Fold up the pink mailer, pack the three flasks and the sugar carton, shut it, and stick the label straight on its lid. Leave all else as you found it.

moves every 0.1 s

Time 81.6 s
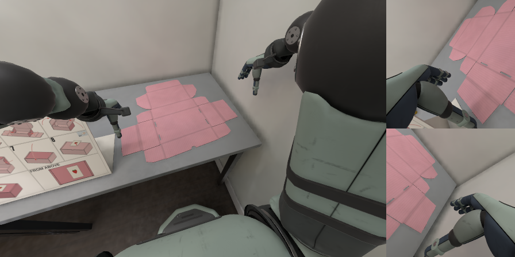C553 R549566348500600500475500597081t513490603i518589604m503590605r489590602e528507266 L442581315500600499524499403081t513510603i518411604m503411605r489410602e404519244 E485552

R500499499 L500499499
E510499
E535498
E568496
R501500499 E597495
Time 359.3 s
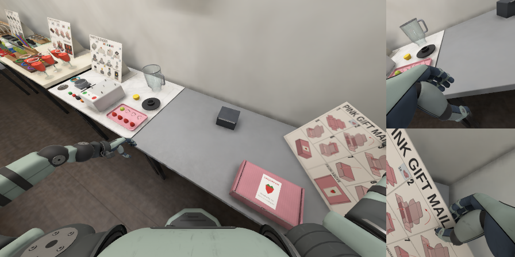C553 R679601309477597492592525531026t513520604i518558606m503558605r490559602e613551270 L425644324542591496490500400052t513493604i518428605m503428605r489427602e373577241 E500552

Rt500505500i500494500m500496500
Rt500506500i500496500m500496500r500495500
Ri500496500m500496500r500495500
Rt500504500i500495500m500496500r500495500
Rt500505500i500495500m500495500r500495500
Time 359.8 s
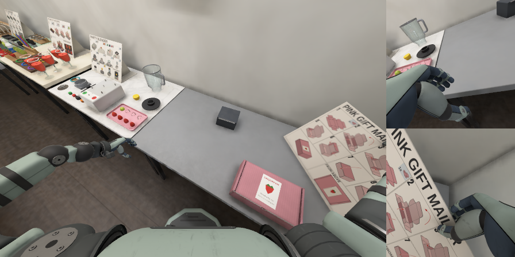C553 R679601309477597492592525531012t513527605i518550605m503552605r490551602e613551270 L425644324542591496490500400052t513493604i518428605m503428605r489427602e373577241 E500552

Rt500505500i500495500m500495500r500495500
Rt500505500i500495500m500495500r500495500
Rt500500499i500495500m500495500r500495500
Rt500499499m500495500r500495500
Ri500499499m500495500
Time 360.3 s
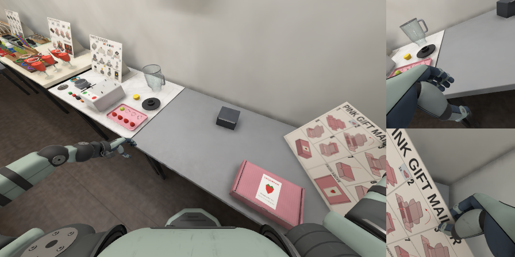C553 R679601309477597492592525530004t513529605i518544606m503545605r490544602e613551270 L425644324542591496490500400052t513493604i518428605m503428605r489427602e373577241 E500552

Rt501513496i499493497m500499498r500495500
R499499498t502524491i499489495m500497497
Rt503531486i498485493m500496496
Rt503527488i498483492
Rt502525488i497482491r501496498
Rr501495497
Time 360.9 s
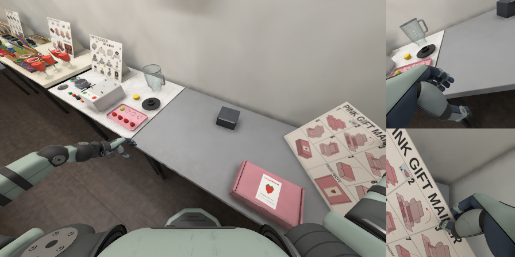C553 R678601309476597492592525530000t513534604i517544606m503543603r489540603e613551270 L425644324542591496490500400052t513493604i518428605m503428605r489427602e373577241 E500552

hold
hold
R491497497
R482492497
R477489497e510484465
R476488496500500499500
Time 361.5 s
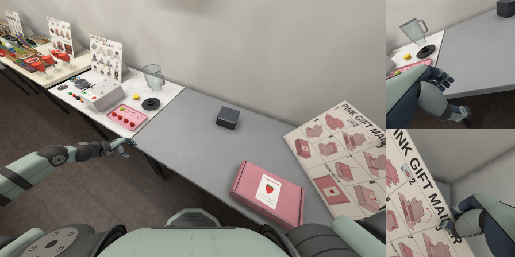C553 R673598308477597492592524530000t513534604i517544606m503543603r489540602e616547259 L425644324542591496490500400052t513493604i518428605m503428605r489427602e373577241 E500552

R475484496
R476479497
R478472496
R480468494
R480466494
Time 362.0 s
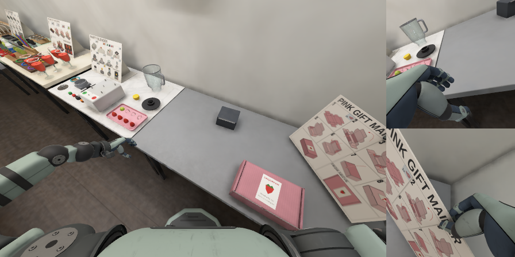C553 R662589307477597492592524530000t513533604i517544606m503542603r489539602e614537250 L425644324542591496490500400052t513493604i518428605m503428605r489427602e373577241 E500552

R480466495
R477466499500499501500
R474467503500497501500e475472502
R469471510500494501500t501524488e472472504
R464475517499491501500e470475507
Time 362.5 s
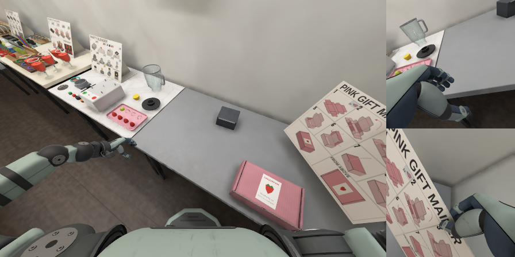C553 R649571308477597491591525535000t513533604i517544606m503542603r489539602e603522249 L425644324542591496490500400052t513493604i518428605m503428605r489427602e373577241 E500552

R461482522499490501500e470479511
R460486526500489501500e471482512
R461487527500488501500e474488514
R461487527500488501500
R461488527500488502500
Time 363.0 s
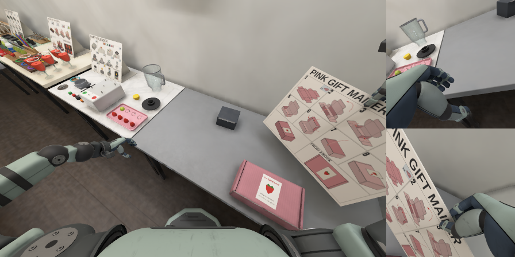C553 R628563322478596485581526552000t513533604i517544606m503542603r489539602e589514255 L425644324542591496490500400052t513493604i518428605m503428605r489427602e373577241 E500552

R464488525500489502500
R477492515500493501500
hold
R500499498
hold
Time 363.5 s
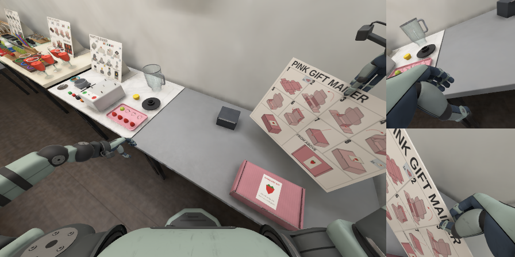C553 R618560329479596483575527560000t513533604i517544606m503542603r489539602e584513259 L425644324542591496490500400052t513493604i518428605m503428605r489427602e374577241 E500552

hold
Rt500524488i499481491m501497499
R489499502500498500500
R469499508500494500500
R454498512500491500500
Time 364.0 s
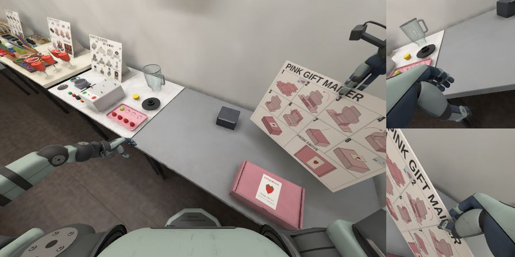C553 R612560330479596482573528563000t513533604i517544606m504542603r489538601e582512260 L425644324542591496490500400052t513493604i518428605m503428605r489427602e373577241 E500552

R449498513500491500500
R450498512500491500500
R451499512500491500500
R451499512500490501500
R452499512500491501500
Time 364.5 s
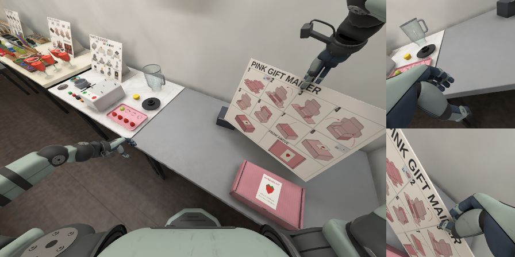C553 R589560337483596479562527573000t513533604i517544606m504542603r489539602e575510262 L425644324542591496490500400052t513493604i518428605m503428605r489427602e373577241 E500552

R452499510500492501500
R450499509500492500500
R451499507500492500500
R452499505500493501500
R452499503499494501500
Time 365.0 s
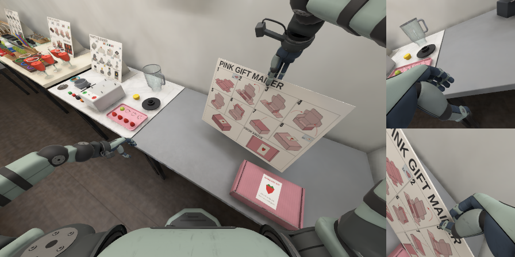C553 R560560343486596476549528582000t513533604i517544606m504542603r489539602e564509266 L425644324542591496490500400052t513493604i518428605m503428605r489427602e374577241 E500552

R453499502499495501500
R452499501500495501500
R452500501500495501500
R452500500499495501500
R452500500499495501500
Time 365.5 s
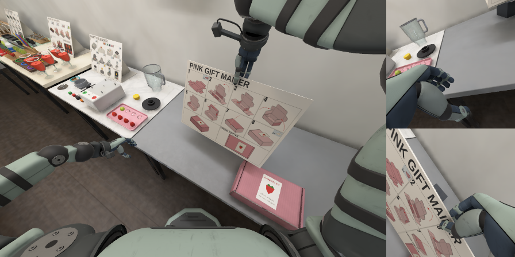C553 R534561344487595473541530586000t513533604i517544606m504542603r489539602e550510269 L425644324542591496490500400052t513493604i518428605m503428605r489427602e374577241 E500552

R454501499499495501500
R455504498500495500500t499524488i499481490r501498499
R460510495500495500500
R464516492500496501500
R472521489500497501500
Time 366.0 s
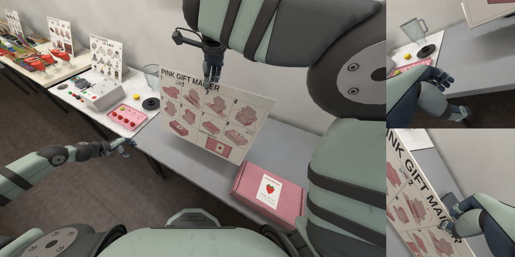C553 R511565343490595471533531589000t513533604i518543605m504542603r489540602e539514272 L425644324542591496490500400052t513493604i518428605m503428605r489427602e374577241 E500552

R479526486e503505509
R484529485500498500500i498483491r501496498
R487530485
R490529486
R493527489500499501500
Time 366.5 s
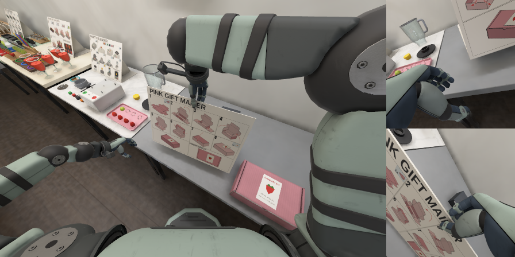C553 R501581336490595471531531590000t512533604i518543605m504542603r490540602e542516276 L425644324542591496490500400052t513493604i518428605m503428605r489427602e374577241 E500552

R497524493
R500523496
R503521498
R505518501
R507514505500500500500
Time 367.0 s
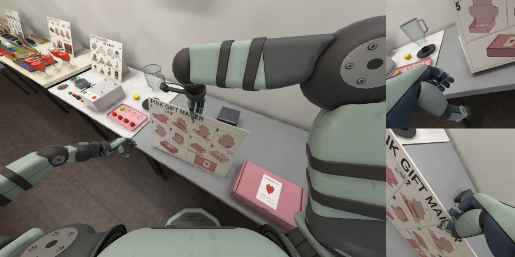C553 R500593335490595471530531590000t512533604i518543605m504542603r490540602e545519281 L425644324542591496490500400052t513493604i518428605m503428605r489427602e374577241 E500552

R511510510t501524489i498484492m500496498
R513508515
R515509516
R515509516i499483491
R514509515
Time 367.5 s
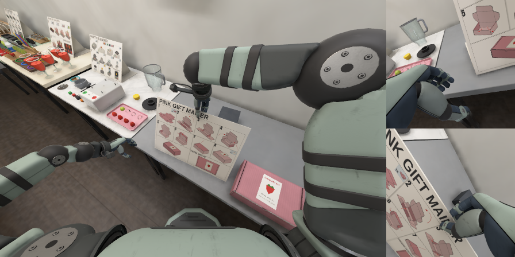C553 R506598343490595470530531590000t512533604i517543605m503542604r490540602e547523285 L425644324542591496490500400052t513493604i518428605m503428605r489427602e374577241 E500552

R511507511
R506503505
hold
hold
hold
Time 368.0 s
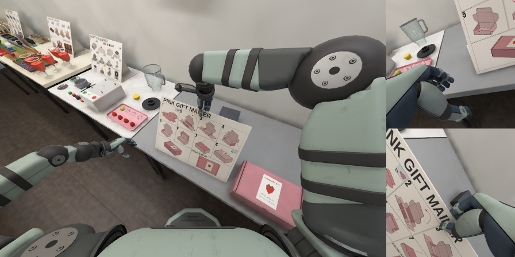C553 R509601346490595470530531590000t512533604i517543605m503543604r490541602e547524286 L425644324542591496490500400052t513493604i518428605m503428605r489427602e374577241 E500552

hold
Rt500513495i499491496m500498498r500497499
Rt500501500i500499500m500499500r500499500
Rt500499500i500501500m500501500r500501500
Rt500499500
Ri500500499m500501499r500501499
Rt500499500i500501500m500501500r500501499
Rt500495499i500505499m500505500r500505500
Rt500491500i500511499m500509501r501508499
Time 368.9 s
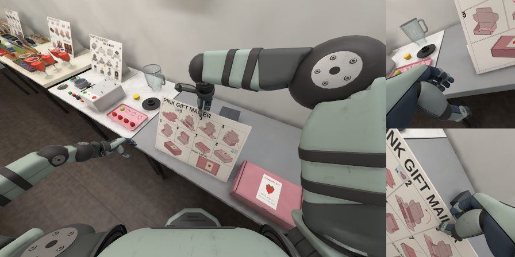C553 R509600346490595471530531590004t512530604i517547606m503546604r489544602e547524286 L425644324542591496490500400052t513493604i518428605m503428605r489427602e374577241 E500552

Ri500512499m500510501r501512500
Ri500508500m500508501r501508500
Rt500498500i500502501r500507500
hold
hold
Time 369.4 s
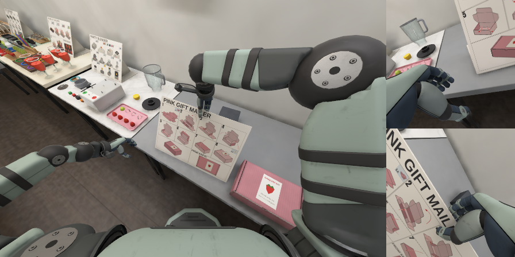C553 R509600346490595471530531590022t512522604i517557605m503556605r490556602e547524286 L425644324542591496490500400052t513493604i518428605m503428605r489427602e374577241 E500552

hold
hold
hold
R503492501503500499500t500497500i500503500m500503500r500504500
R507479507509500497500t500493500i500507500m500507500r500507500
R511469509513500496500t500497500i500503500m500503500r500503500
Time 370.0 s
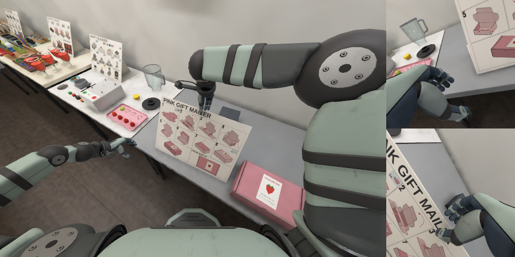C553 R511595349493597478531523592030t512518604i517560606m503561605r490561602e547522284 L425644324542591496490500400052t513493604i518428605m503428605r489427602e374577241 E500552

R515466508513500496500t500496500i500504500m500504500r500504500
R524468504510500497500t500494500i500506500m500506500r500506500
R536474497505500498500t500491500i500509500m500509500r500509500
R545478492502500499500t500489500i500511500m501511500r500511500
R547480489t500488500i500511500m501511500r500511500
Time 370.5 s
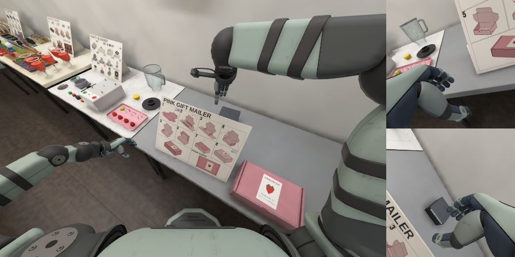C553 R525582350497600491531510595047t512510604i517569606m503569605r490570602e556514275 L425644324542591496490500400052t513493604i518428605m503428605r489427602e374577241 E500552

R547480488501500500500t500488500i500511500m500511500r500511500e535492483
R545480489m500508500e533495483
R536485491
R519493495
hold
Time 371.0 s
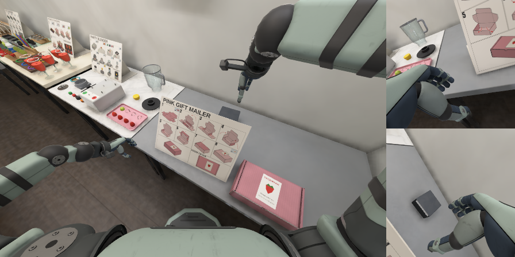C553 R543574346497600492531509595070t512498604i517580606m503581605r490581602e570511267 L425644324542591496490500400052t513493604i518428605m503428605r489427602e373577241 E500552

hold
R500499499
hold
hold
hold
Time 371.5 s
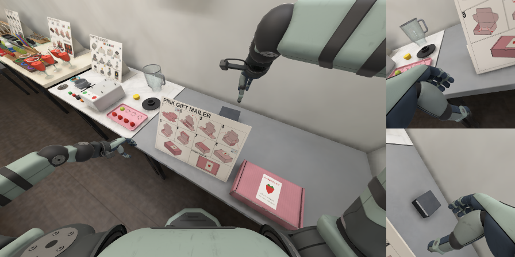C553 R544573345497600491531509595070t512498604i517580606m503581605r490581602e570511267 L425644324542591496490500400052t513493604i518428605m503428605r489427602e374577241 E500552

hold
hold
hold
hold
hold
hold
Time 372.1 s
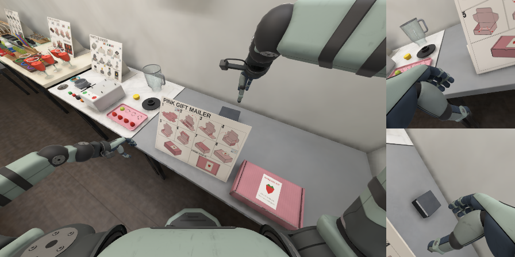C553 R543573345497600491531509595070t512498604i517580606m503581605r490581602e570511267 L425644324542591496490500400052t513493604i518428605m503428605r489427602e374577241 E500552

hold
hold
hold
hold
hold
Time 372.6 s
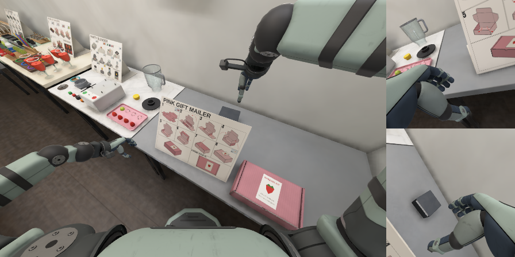C553 R543573345497600491531509595070t512498604i517580606m503581605r490581602e570511267 L425644324542591496490500400052t513493604i518428605m503428605r489427602e374577241 E500552

done
